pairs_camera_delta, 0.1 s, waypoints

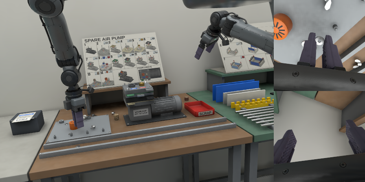R 356 -204 1224, -16 65 75, -73 44 -53, 94. L -251 143 988, 9 97 25, 63 14 -77, 17. Base. Camera 1268, -9 -97 -24

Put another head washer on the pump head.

R: position x=+1 y=+0 z=+0 rotation rx=-0.4 ry=+0.1 rz=+0.0 | L: position x=+16 y=-45 z=+9 rotation rx=+0.3 ry=-0.8 rz=-0.5 grip=-6 | base forward=+0 left=-1 turn_left=+0.1
